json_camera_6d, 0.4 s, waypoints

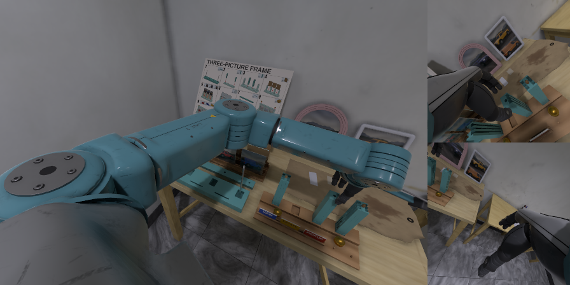R 468 333 102, 0 77 63, 77 -40 49, 96, tips 15 -12 123, 21 106 124, 4 106 125. L 360 141 494, 0 77 63, -49 55 -67, 50, tips 15 -14 124, 21 -79 125, 4 -79 125. Base. Head 51 39. Camera 605, 0 -77 -63
{"right": {"position": [0.468, 0.333, 0.102], "rotation": [-0.635, -0.490, 0.597, 0.772, -0.403, 0.491], "gripper": 0.096, "thumb": [0.015, -0.012, 0.123], "index": [0.021, 0.106, 0.124], "middle": [0.004, 0.106, 0.125]}, "left": {"position": [0.360, 0.141, 0.494], "rotation": [0.870, 0.313, -0.381, -0.493, 0.551, -0.673], "gripper": 0.050, "thumb": [0.015, -0.014, 0.124], "index": [0.021, -0.079, 0.125], "middle": [0.004, -0.079, 0.125]}, "base": [0.000, 0.000, 0.000], "head": [0.883, 0.688]}

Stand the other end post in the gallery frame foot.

{"right": {"position": [0.468, 0.333, 0.102], "rotation": [-0.636, -0.490, 0.597, 0.772, -0.403, 0.491], "gripper": 0.096, "thumb": [0.015, -0.012, 0.123], "index": [0.021, 0.106, 0.124], "middle": [0.004, 0.106, 0.125]}, "left": {"position": [0.359, 0.196, 0.542], "rotation": [0.870, 0.313, -0.382, -0.494, 0.551, -0.673], "gripper": 0.050, "thumb": [0.015, -0.014, 0.124], "index": [0.021, -0.080, 0.125], "middle": [0.004, -0.080, 0.125]}, "base": [0.000, 0.000, 0.000], "head": [0.882, 0.688]}
